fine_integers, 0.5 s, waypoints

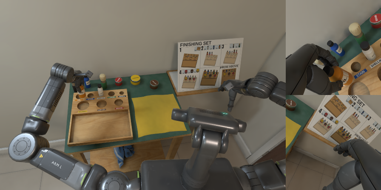R 422 -256 224, 0 0 -100, 100 0 0, 96, tips 15 -12 123, 21 106 124, 4 106 125, -13 107 122, -28 104 102. L 591 435 129, 0 -1 -100, -100 -2 0, 29, tips 15 -22 124, 24 -67 126, 6 -67 125, -11 -43 56, -22 -42 51. Base. Camera -89 177 842, 66 -7 -75, -5 -100 5
42247,-25561,22377,-22204,-22199,19,9600,1496,-1203,12307,2111,10564,12424,396,10632,12533,-1254,10667,12163,-2814,10435,10223,59130,43496,12915,22442,-21953,81,2934,1531,-2239,12447,2374,-6655,12564,562,-6691,12532,-1053,-4332,5554,-2222,-4191,5072,0,0,0

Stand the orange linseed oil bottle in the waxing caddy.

42228,-25568,22375,-22189,-22187,9,9600,1492,-1200,12307,2112,10562,12425,393,10631,12533,-1256,10666,12164,-2816,10434,10224,61372,46446,10481,22487,-21972,44,1437,1718,-4357,11932,2211,-5526,12261,618,-5685,12210,-1076,-4363,5539,-2178,-4188,5064,-27,21,1
